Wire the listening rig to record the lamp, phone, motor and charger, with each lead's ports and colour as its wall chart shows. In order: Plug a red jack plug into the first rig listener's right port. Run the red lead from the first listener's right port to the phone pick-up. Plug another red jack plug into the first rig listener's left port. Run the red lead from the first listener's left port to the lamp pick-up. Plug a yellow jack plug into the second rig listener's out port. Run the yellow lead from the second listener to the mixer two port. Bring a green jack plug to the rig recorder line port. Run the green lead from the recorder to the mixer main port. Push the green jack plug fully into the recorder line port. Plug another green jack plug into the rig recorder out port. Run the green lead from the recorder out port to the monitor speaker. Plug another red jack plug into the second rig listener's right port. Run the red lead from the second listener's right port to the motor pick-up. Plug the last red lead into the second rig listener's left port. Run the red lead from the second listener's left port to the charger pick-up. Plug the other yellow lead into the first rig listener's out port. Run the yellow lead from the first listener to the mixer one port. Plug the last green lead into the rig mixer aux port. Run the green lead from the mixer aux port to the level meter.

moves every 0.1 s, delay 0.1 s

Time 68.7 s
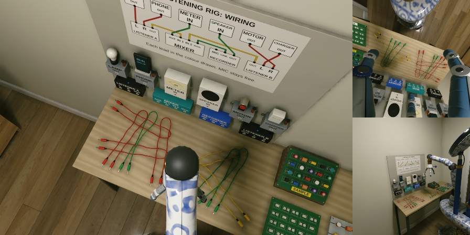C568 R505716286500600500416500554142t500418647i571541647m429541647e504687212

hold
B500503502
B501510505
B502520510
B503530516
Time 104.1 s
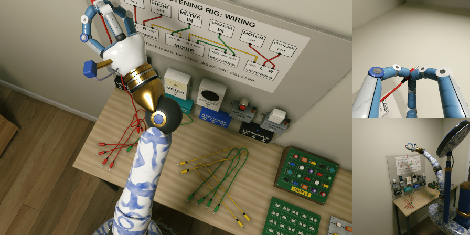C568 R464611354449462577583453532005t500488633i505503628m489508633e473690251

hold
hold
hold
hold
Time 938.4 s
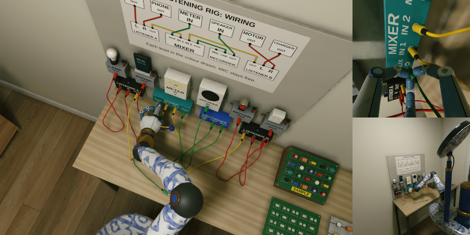C568 R482795380516540590456585470008t500489632i512505634m489504634e510717275

Ri497500498m502502498
R500500502i496501498
R500500503m503502498
R500500503i495500498
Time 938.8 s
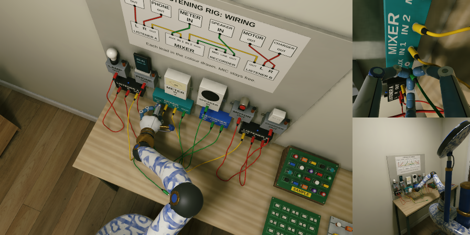C568 R482795381516540590456585470009t500489632i512506634m488506633e510717275

R501500503i495500497
R501500504m505500498
R501500504i494499497
R501500502m506500498
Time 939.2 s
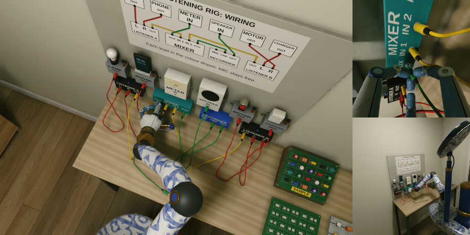C568 R483795382516540590456585470009t500489632i512507633m488506633e510718275

Ri494499497m506499498
hold
Ri493498496m507499497
hold
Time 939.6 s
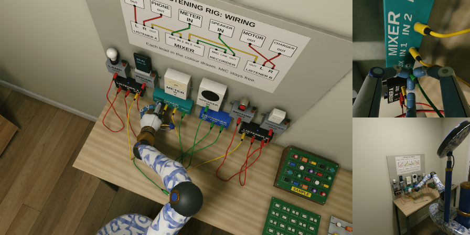C568 R483795382516540590456585470009t500489632i512507634m488507633e510718276

R501500499m507498497
Ri492498496
R501500499i492498495m508498496
R501500499i491498495
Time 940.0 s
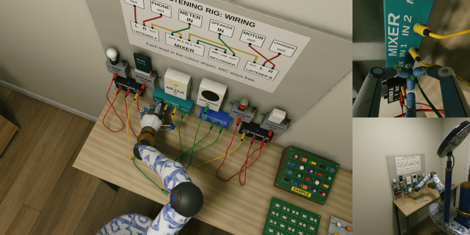C568 R483795382516540590456585470008t500489632i511506633m489506634e510718275

R501500499
Ri491498495
Rm509499496
Ri490498494m509499495
hold
R500500501m510499495
hold
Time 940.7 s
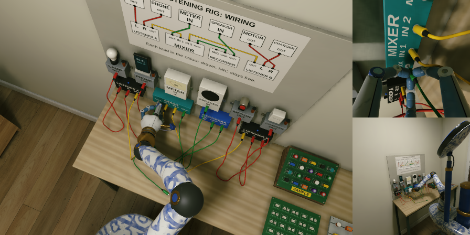C568 R483795382516540590456585470008t500489632i511506633m489505633e510718275

R500501501i489498494
R500500502
R500500502m511500495
R501500502m511500494
Ri488498493
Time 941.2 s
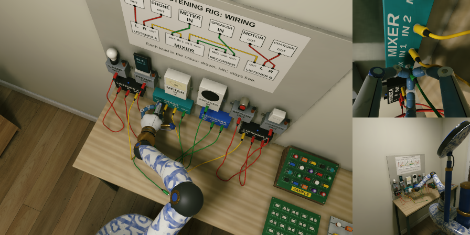C568 R483795382516540590456585470008t500489632i511506633m489505633e510718276

hold
Rm511499494
Rm512499494
Ri487498493
R500499501499501500500m512499493
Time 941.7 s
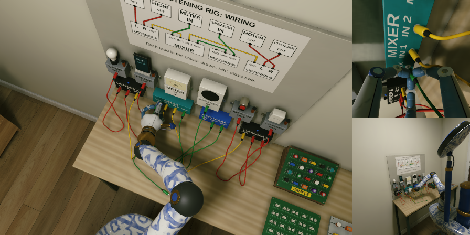C568 R483795383516540590456585470008t500489632i511506633m489506633e510718276

R501498501498502500500i487498492
R501498502
R502499503m513499493
R502499504i486497492
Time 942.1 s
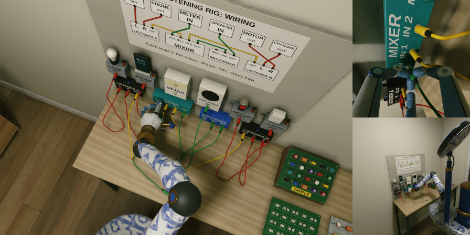C568 R483795383518542589456584469008t500489632i511506633m489506633e509717276

R502498503
R502500503
R501502503
R501501503m513499492
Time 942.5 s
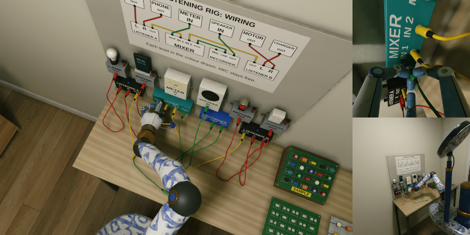C568 R484795383518542589456584469008t500489632i511506633m489506633e509717276

R502500503i486497491
R502499503i485497491m514499492
hold
Rm514498492
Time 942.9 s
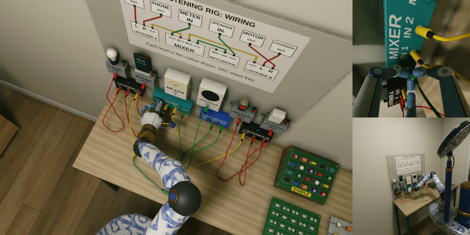C568 R484795384518542589456584469008t500489632i511506633m489506633e509717276

hold
R501500502501500500500m515498492
R500500501503503499500i485497491
R499500501505505498500
R499502502504504499500
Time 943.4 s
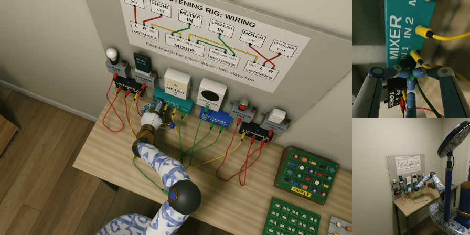C568 R484795384521539590456585473008t500489632i511506633m489506633e509718277

Ri484497491
R500500503m516497492
R500499503
R501498502m516497491
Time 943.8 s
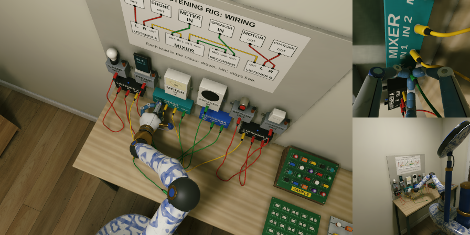C568 R484795384523537590456586476008t500489632i511506633m489506633e508720279

R503498502i484497490
R503499502
hold
R502500502i483496489m517497490
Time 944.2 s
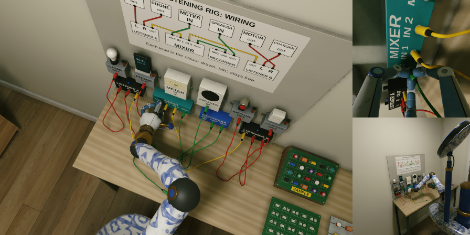C568 R484795384523537590456586476008t500489632i511506633m489506633e508720279

R501500503
hold
hold
Rt500497500i485498489m514498490
Rt500495501i487499490m512500491
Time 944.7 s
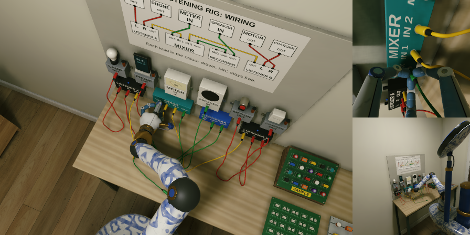C568 R484795384523537590456586476008t500489632i511506633m489506633e508720279

Rt500496500i488500490m511500491
Ri489500491
Rt500499500m511500492
Ri490499493m510500493
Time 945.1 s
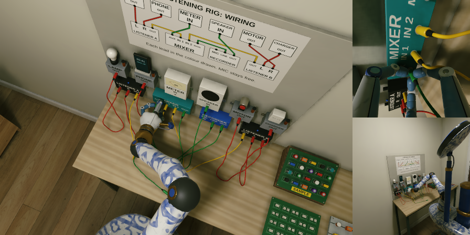C568 R484795385523537590456586476012t500485632i511507631m489507631e508720279

R500500500501500499500t500498500i492500494m509500494
R499500499504503497500m508500495
R498501499506506495500i493500495
R498501499507506492500i494500496m507500496
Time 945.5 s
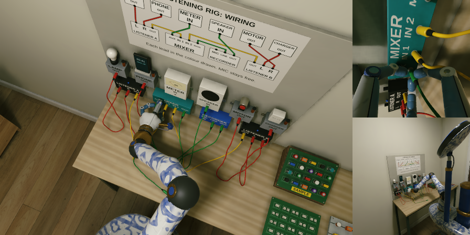C568 R484795385527533590458588481014t500483632i511508630m488508630e508721280

R499500499507504489500m506500496
R499501499506503486500i495500497m505500497
R499501499505502484500m505500498
R499502498504501483500i496500498m504500498
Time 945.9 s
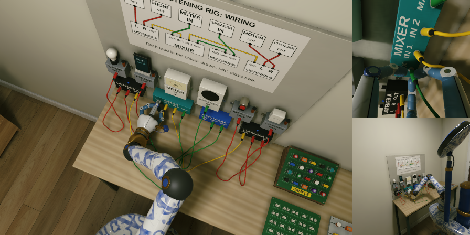C568 R484794385537517591477597492015t500482632i511508630m488509630e502726288

R499502497503499483500i497500498m504500499
R500502498502498487500i498500499m503500499
R500502498501499492500
R500501498500500496500i499500499m502501499
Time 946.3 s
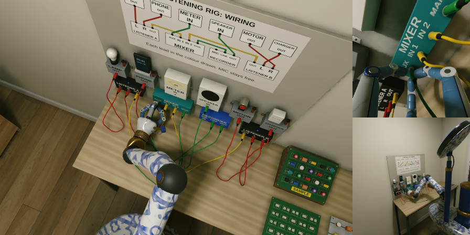C568 R484795384538507592495600494015t500482632i512508630m488508631e499728291

Ri499500500
Ri501500501m501500500
Rm500500501
Ri502500501m499500501
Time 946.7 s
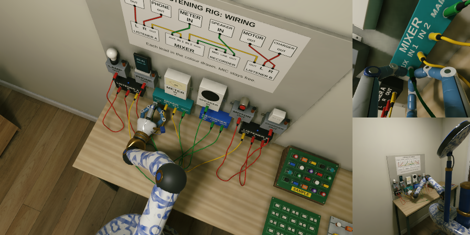C568 R484795384538507592497600494016t500482632i512509631m488509631e499728292

R500500500i502500501m498500501
R500501500t500503500i500498501m501497501
Rt500505500i498497501m503496501
Rt500505500i497497501
Rt500505500i496498500m500499500
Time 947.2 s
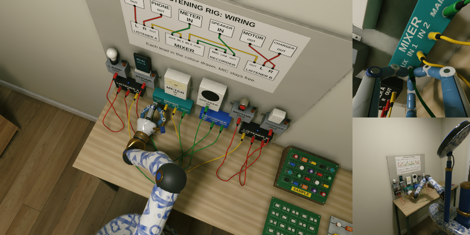C568 R484795384538507592497600494011t500486632i512507632m489507633e499728292

Rt500502499i497498498m504498498
Rt500507495i489493491m512493491
Rt500513490i482489484m520488483
Rt500515489i479488481m522488480
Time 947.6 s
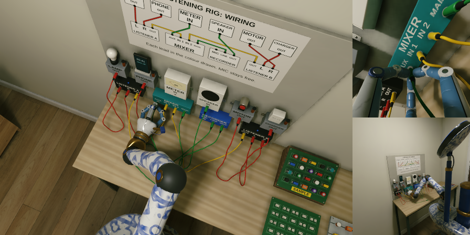C568 R484795384538507592497600494007t500489632i510506632m490505632e499728292

R501500500i480489482m521488481
R502500504t500514490i481489484m520489483
R504500508t500513491i482490485m519489484
R505500511t500512491i483490486m518490485
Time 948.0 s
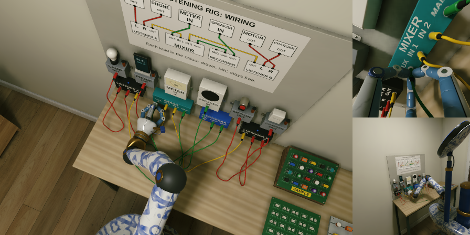C568 R484795384538507592497600494006t500489632i510506632m490506632e499728292

R507500513t500512492
R506500511i484491487m517490486
Ri483490487m518490486
R503500503t500514491i482489485m520489484
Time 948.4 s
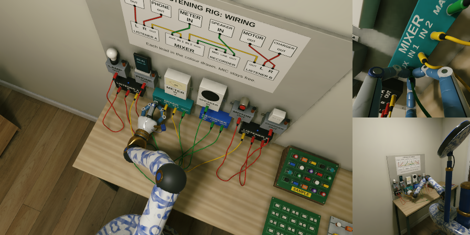C568 R484795386538507592497600494006t500489631i510506631m490505632e499729292

R501500500t500514490i481489484m520489483
R501500499
Rt500513490i482490485m519489484
Rt500513491i483491486m518490485
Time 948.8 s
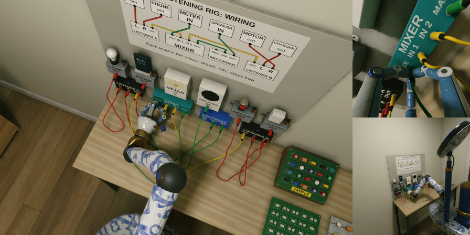C568 R484795386538507592497600494006t500489632i510505632m490505632e499729292

Rt500512492i484491487m517490486
Rt500511492i485491488m517491487
Rt500507494i489494491m512494490
Rt500499498i499499498m502500497
Rt500494501i505503501m495504500
Rt500493501i507504501m493505501
Rt500493501i507505501m494505501
Rt500497500i505504501m497502500
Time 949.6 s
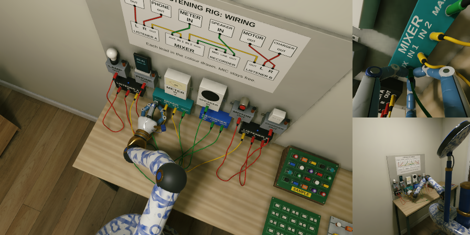C568 R484795385538507592497600494018t500483632i514508632m485509632e499729292

Ri504503501m499500500
Rt500501500
hold
Ri501501501
Ri500500501m501500500
hold
R500500499m500501500
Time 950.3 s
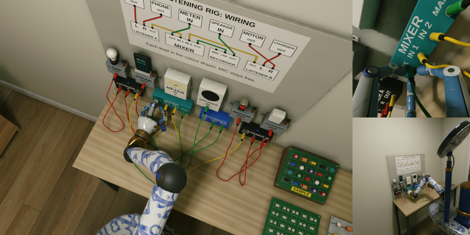C568 R484795386538507592497600494023t500481632i518511633m484509632e499729292

R498500495m499500500
R496499490
R494498485i500500499
R492496481i499499499
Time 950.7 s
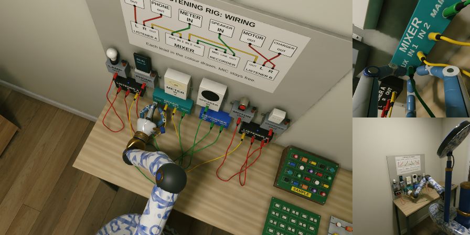C568 R483795382538507592497600494023t500481632i518510633m483509632e499728292

R492494477498500500500e495486492
R492494474496500501500e495481489
R491493470494500502500
R490490466492500503500t500499500i501500500m500501500
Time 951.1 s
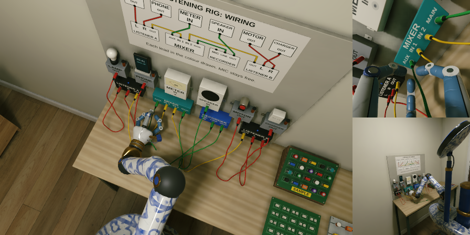C568 R480793372538511592496599490022t500481632i517510632m483509632e498722288

R490487463491500504500
R491484461490500504500t500498500i501501500m499501500
R492480460488500505500i501501500
R492476460487500505500
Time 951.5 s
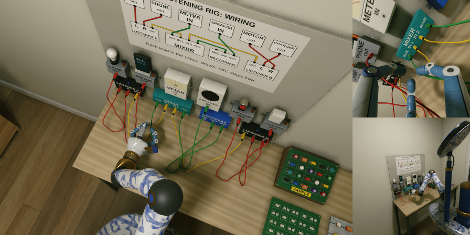C568 R476787355536526589490597476024t500480632i518510633m483510633e495708276

R494477464488500504500
R495481471489500504500
R497489482492501503500
hold
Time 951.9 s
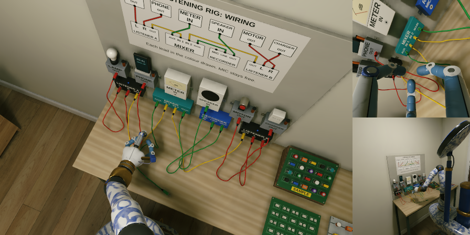C568 R473778341535541584484591462026t500479633i518510633m482510633e479689246

hold
R500500500
hold
R502500500500501500500
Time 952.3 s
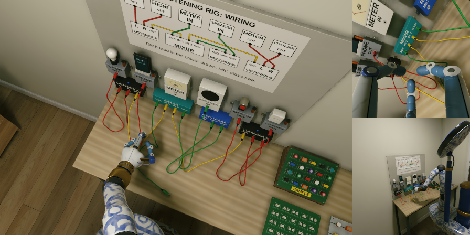C568 R473778340535543583483590460026t500479633i518510633m482510633e472688241

R509500500500506503500
R518500499501513507500e501501502
R527501497501520510500e503502505
R535505493501526512500e505502508
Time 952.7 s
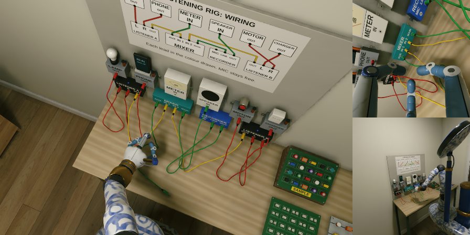C568 R481778339545546576468588466026t500479633i518510633m482510633e473688242

R540510486501533514500e507503511
R540515478499538516500e508504514
R535520470497541517500e507504516
R526524463496543517500e506505519
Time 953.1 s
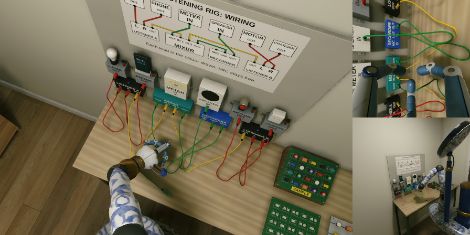C568 R496784331565558550439579488026t500479633i518511633m482510633e475689246

R514525459494543516500e505507520
R503524458492542515500e503507520
R493522461491539514500e501507520
R486517467491534513500e500506518
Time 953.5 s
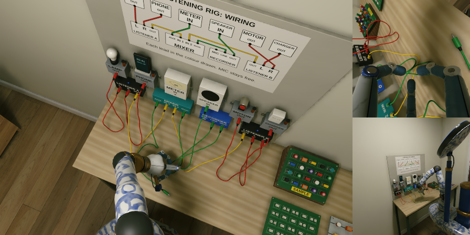C568 R501795312566576502427563526026t500479633i518511633m482511633e477691253

R482512473491528511500e500506515
R482508479493523509500e499505513
R485505486495517506500e499504510
R491503493496509504500e500503506
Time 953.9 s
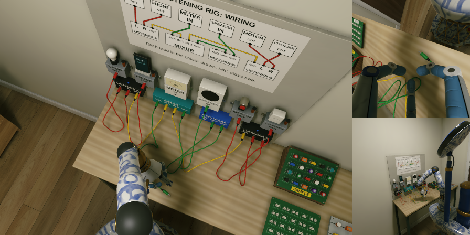C568 R492800300548583471433556548026t500479633i518511633m482511633e476693259

R497501498498503502500
hold
hold
hold
R500513499
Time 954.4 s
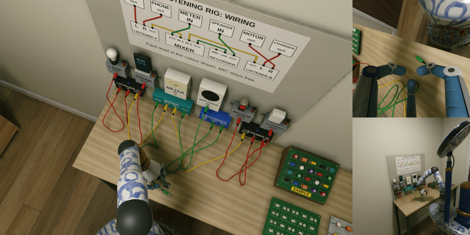C568 R491800299545583466434556550026t500479633i518511633m482511633e476694261

R500525499500501500500
R500526500
R500521500
R500512500
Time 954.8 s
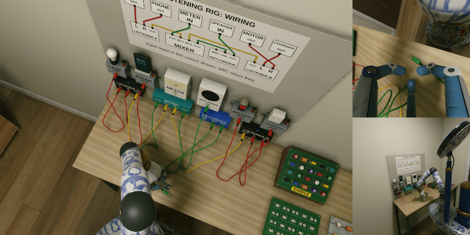C568 R491809298544583465434556550026t500479633i518511633m482511633e478697266

hold
R500500500
hold
R501500499
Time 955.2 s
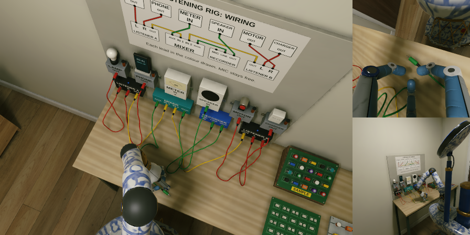C568 R491812298545583466434556550026t500479633i518511633m482511633e478698269

R504502492500498500500
R507505485500497501500
R507508486500497501500
R505511491500498500500
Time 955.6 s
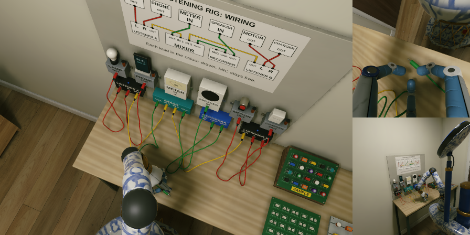C568 R492813295545583467433556549026t500479633i518511633m482511633e479697267

R502512496
R500511498
R500506499
hold
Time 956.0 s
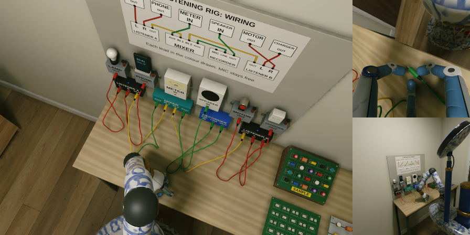C568 R494818293546583468432556548026t500479633i518511633m482511633e479699269

hold
R501505499t500503500i498499500m502498500
R502510499500501500500t500505500i493496500m504497500
Rt500505500i496498500
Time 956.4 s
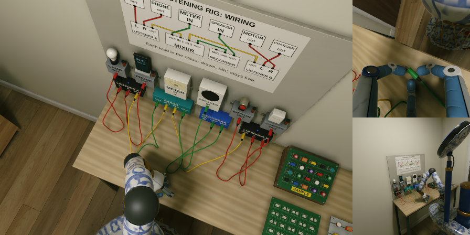C568 R494819292545583468432556548025t500480632i518510633m482510633e480699270

R502505499t500504500i495500501m504499501
Rt500504500i495501500m505500500
Rt500499500m505500500
Rt500499500i498502500m502501500
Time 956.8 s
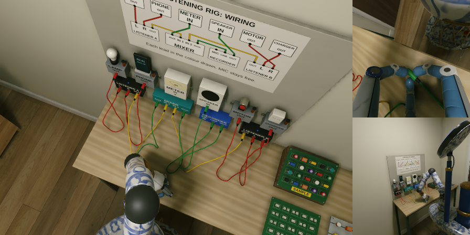C568 R494820292545583468432555549014t500485632i514505632m486506632e480700270

Rt500502499i497501498m504500498
R502503499
R502497499t500504499i496501499
R502491500t500503499
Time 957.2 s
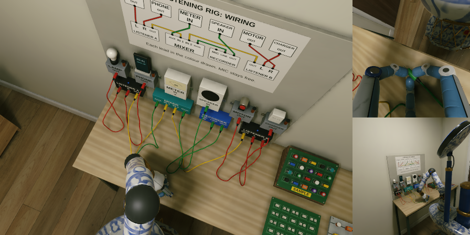C568 R494820292545583468432555549012t500485632i513504631m488505631e480700270

R501484503500497499500i495499498m505499498
R500479507500494499500t500501499m505498497
R500475514500490498500t500502499i494498496m506498496
R500473522501485497500i493498496m507498496
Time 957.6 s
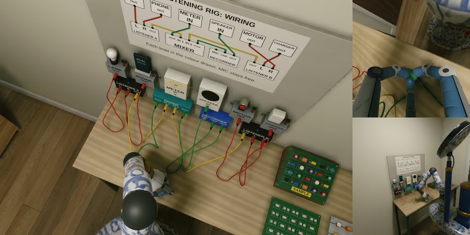C568 R494814294547583470430556545010t500488631i512505632m488505632e478697266

R500471531501479497500t500502499i492498495m507498495
R500470537501474496500m508497495
R501472539501471496500t500502499i491497494m509497494
R501474538501470495500i490497493m510497493
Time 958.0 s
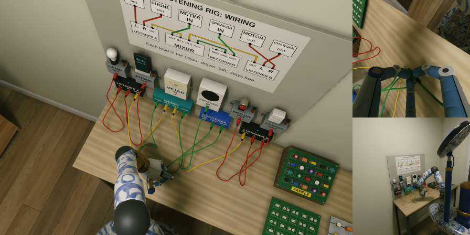C568 R495801307557581487422558523009t500489630i512505632m488505632e474693259

R501475538502470495500t500502499m511497493
R501476536502470496500t500502499i489497492m511496492
R502477535502470496500t500502499i488496492m512496492
R502477535502469495500t500503499i487496491m513496491
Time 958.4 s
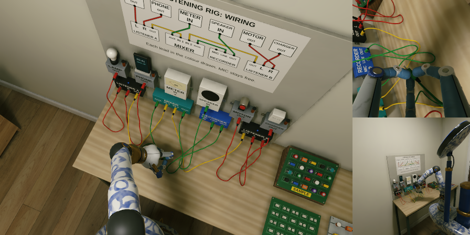C568 R496790325561578515423563488008t500490629i512504632m488505632e472691253

R502476536502469495500i486496490m513495490
R502476537502469496500m514495489
R503475539502469496500
R504473541502470496500i485496489
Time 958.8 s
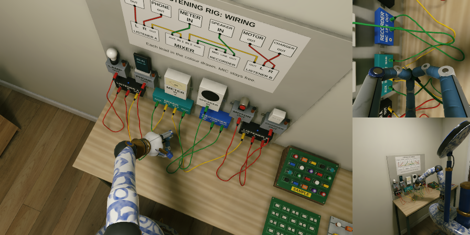C568 R496780342552574543440568457007t500491628i512504632m488505632e471689247

R505474541502473497500m515495489
R506476539502477497500t500501501e517503507
R507479534502482498500
R507483527502488499500
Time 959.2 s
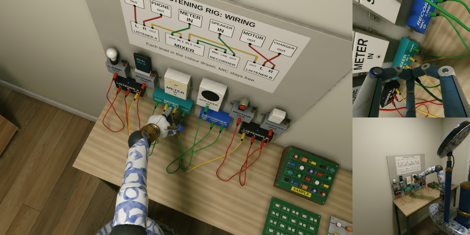C568 R498769361534571562466571438007t500491628i512504632m488505632e475690248

R506488521
R506492516501498500500m515496488
R504495509
hold
